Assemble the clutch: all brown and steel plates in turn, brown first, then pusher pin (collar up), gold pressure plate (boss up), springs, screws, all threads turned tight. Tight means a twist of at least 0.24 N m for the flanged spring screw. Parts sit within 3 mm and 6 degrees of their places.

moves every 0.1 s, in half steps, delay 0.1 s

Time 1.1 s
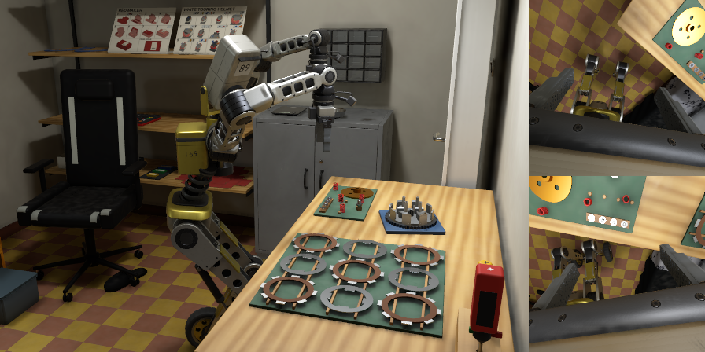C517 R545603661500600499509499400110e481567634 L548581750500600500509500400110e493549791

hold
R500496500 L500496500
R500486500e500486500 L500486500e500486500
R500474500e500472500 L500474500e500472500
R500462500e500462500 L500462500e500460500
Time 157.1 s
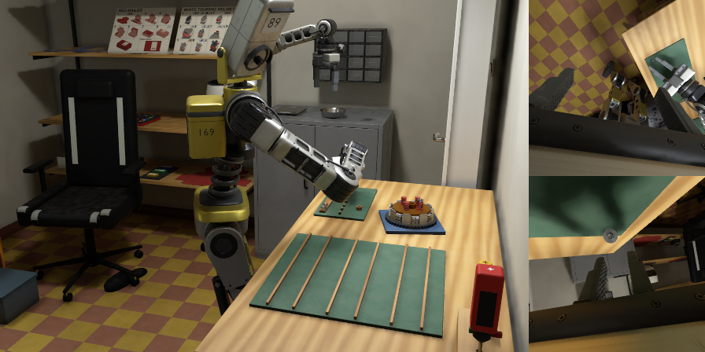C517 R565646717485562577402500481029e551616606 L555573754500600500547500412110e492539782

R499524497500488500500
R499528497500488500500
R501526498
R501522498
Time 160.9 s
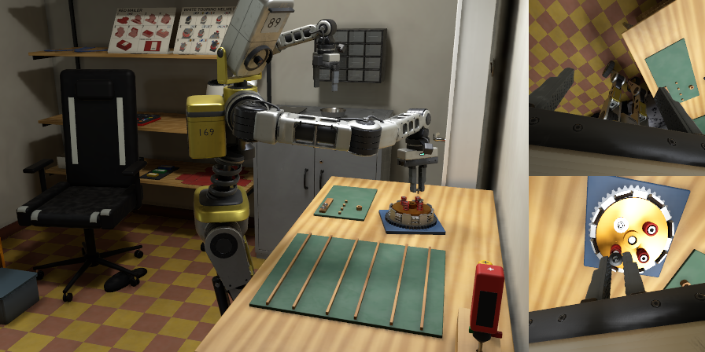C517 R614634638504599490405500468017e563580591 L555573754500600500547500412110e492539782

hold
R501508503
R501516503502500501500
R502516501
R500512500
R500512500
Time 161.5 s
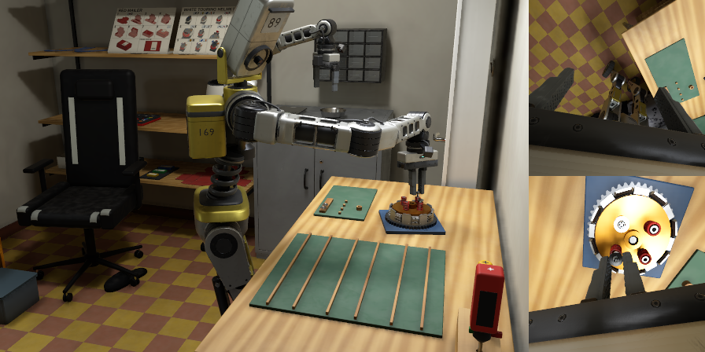C517 R614636638503599491405500468017e563581591 L555573754500600500547500412110e492539782

R500514500
R500510500
hold
hold
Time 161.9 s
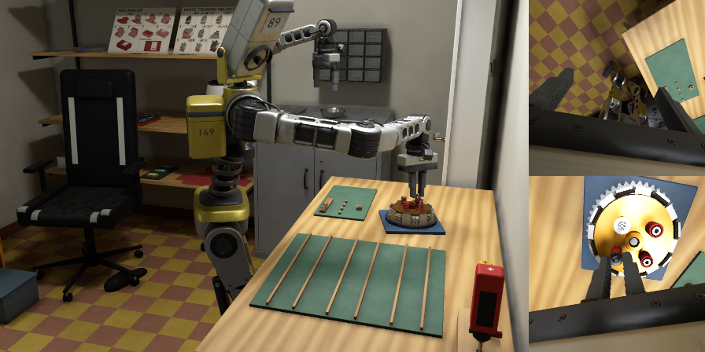C517 R614638638504599491405500468017e563582591 L555573754500600500547500412110e492539782

R500504500500500500510
R500504500500500500506
hold
hold
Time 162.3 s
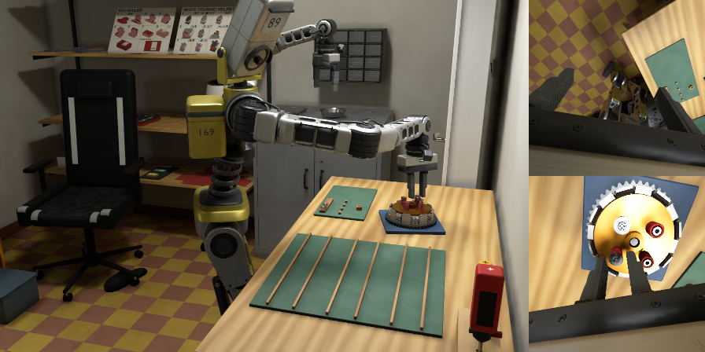C517 R614639638504599490405500468023e563582591 L555573754500600500547500412110e492539782

R500490500
R500474500
R483466506502506501500
R451468518502516501500
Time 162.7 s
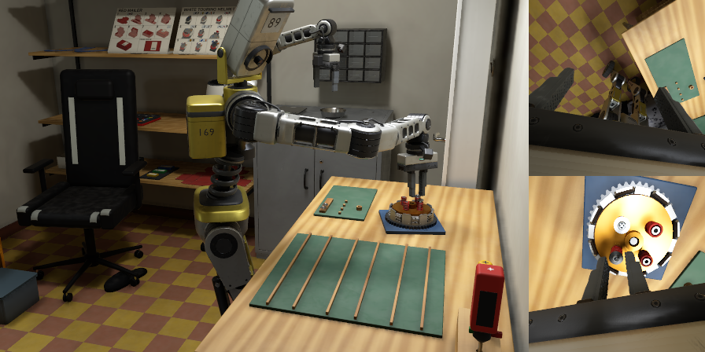C517 R614637638504599490405500468023e563581591 L555573754500600500547500412110e492539782

R422476527502526501500e493504475
R408484532503530502500e492514477
R402492534503532502500
R401496536503534502500
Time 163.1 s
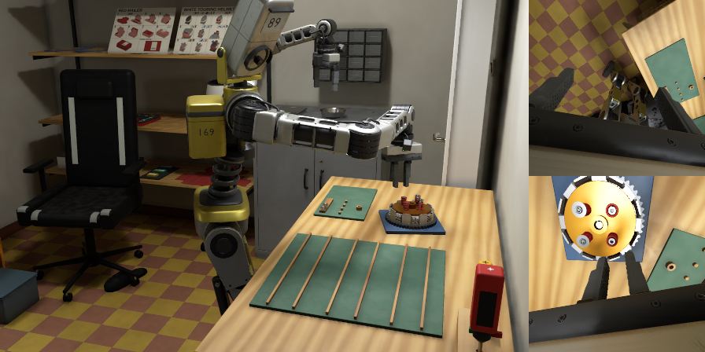C517 R600631644502600492401501484023e562581586 L555573754500600500547500412110e492539782

R399500536503534502500
R401502536504534500500
R401504536504534500500
R401506536506534501500
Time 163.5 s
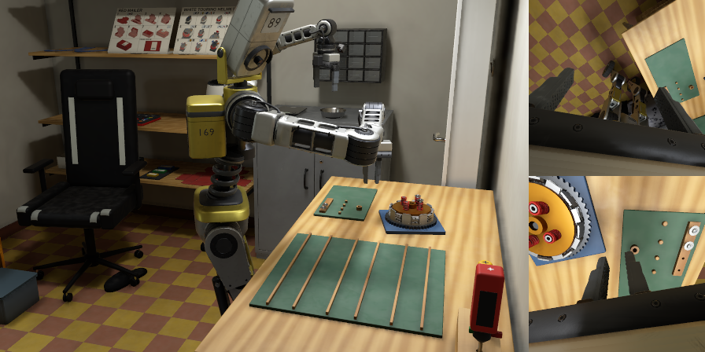C517 R579631651501600495400501509023e561585585 L555573754500600500547500412110e492539782

R401514536503534502503e503512515
R404524535503532502500
R415538532503528499500
R430554527503524499500
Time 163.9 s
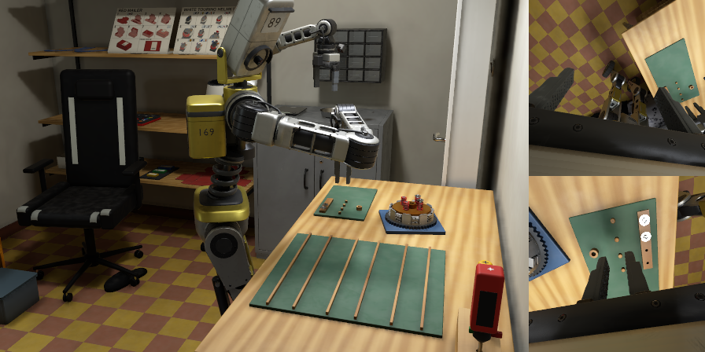C517 R558634658500600498405500532023e562588588 L555573754500600500547500412110e492539782

R451558518502518501500
R476550509502510501500
R494532503
R500514500
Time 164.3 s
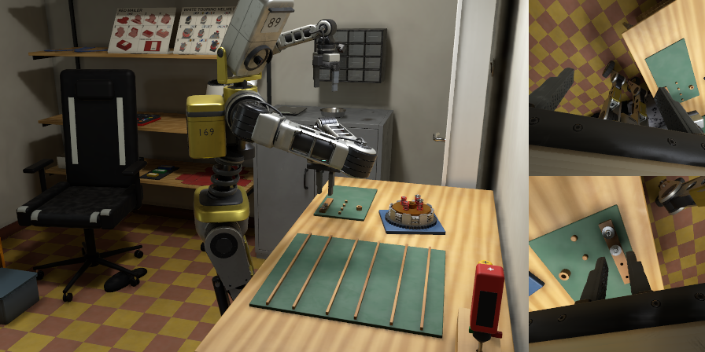C517 R547645662500600500410500544026e560596592 L555573754500600500547500412110e492539782

hold
hold
R503512499
R505526499
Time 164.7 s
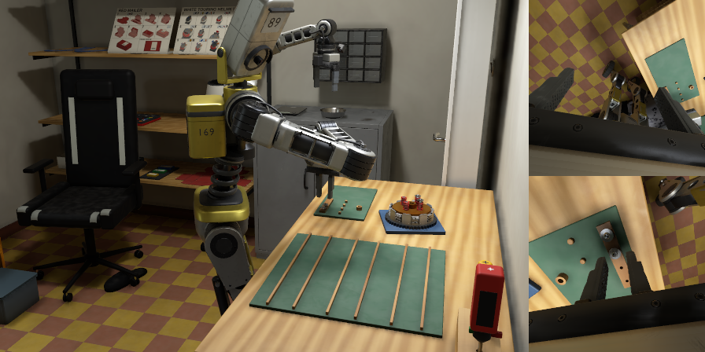C517 R547646663500600500410500545026e560597592 L555573754500600500547500412110e492539782

R504532498
R501528498
R502516501
hold
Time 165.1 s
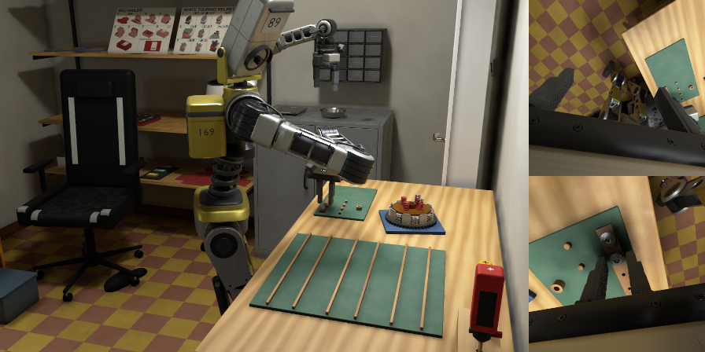C517 R548652662500600500410500544026e559599591 L555573754500600500547500412110e492539782

R500500500
R498500499500500500481
hold
R500500500
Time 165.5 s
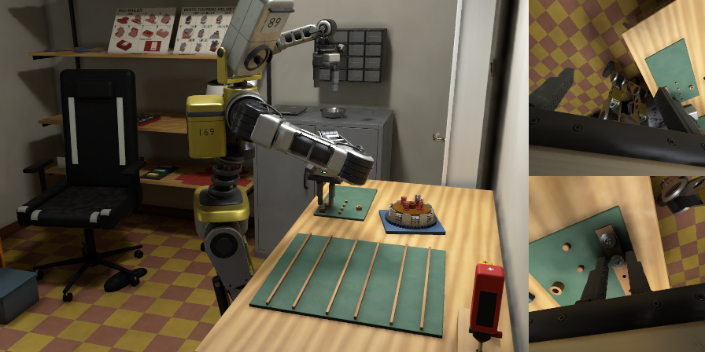C517 R548653662500600500410500545017e559599591 L555573754500600500547500412110e492539782

hold
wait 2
R500482500
R503460499
R514434492
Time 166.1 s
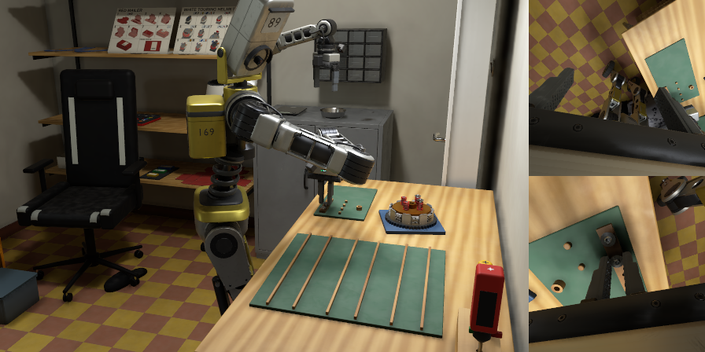C517 R548650662500600500410500545017e559599591 L555573754500600500547500412110e492539782

R529420482
R554428466
R574444455
R586464446
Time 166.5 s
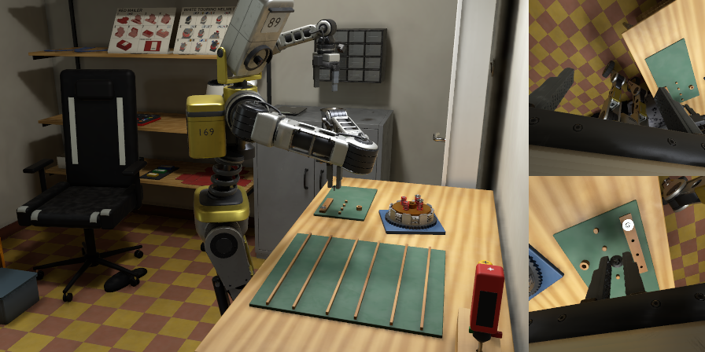C517 R556635657500600500410500545017e561591587 L555573754500600500547500412110e492539782

R593480442
R594492441
R596496442
R596500442
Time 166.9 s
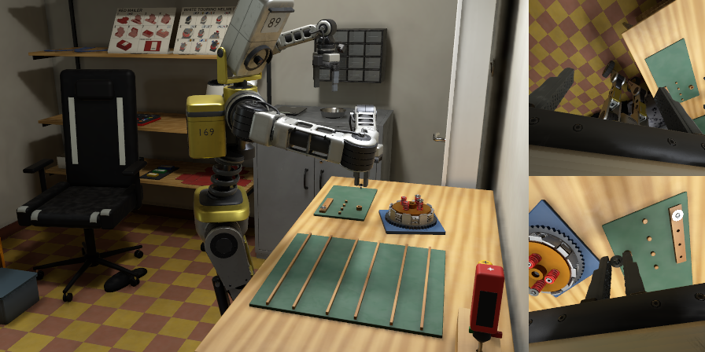C517 R576631645499600500410499545017e558586577 L555573754500600500547500412110e492539782

R596502442
R592502444
R584502446
R565504459
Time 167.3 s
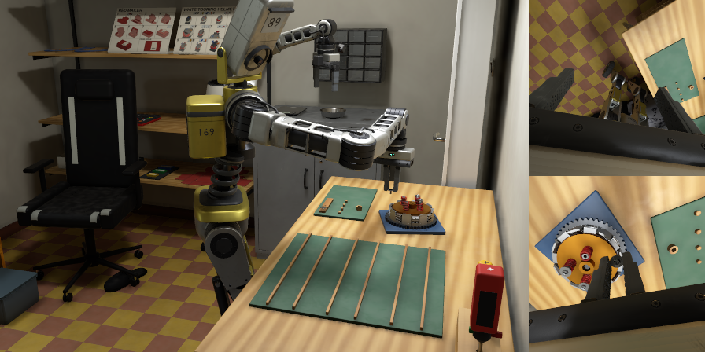C517 R593632634499600500411499545017e557584573 L555573754500600500547500412110e492539782

R545506473
R523504488
hold
hold
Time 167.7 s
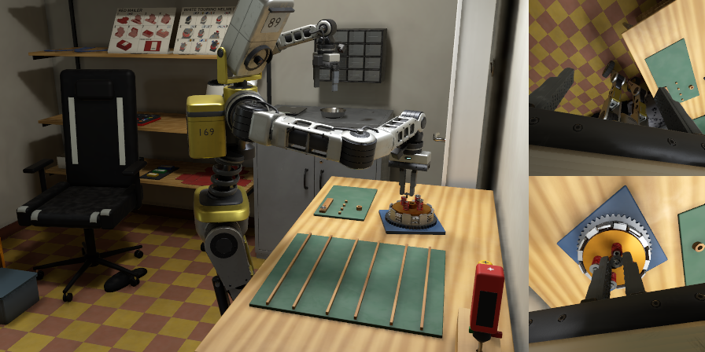C517 R604632628499600499410500545017e557583574 L555573754500600500547500412110e492539782

hold
R498508499
R498516499
R500518500
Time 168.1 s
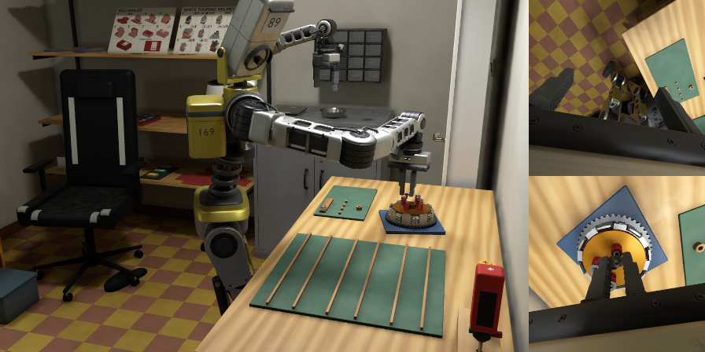C517 R604634628500600499410500545017e557583574 L555573754500600500547500412110e492539782

R500514500
R500514500
R500516500
hold
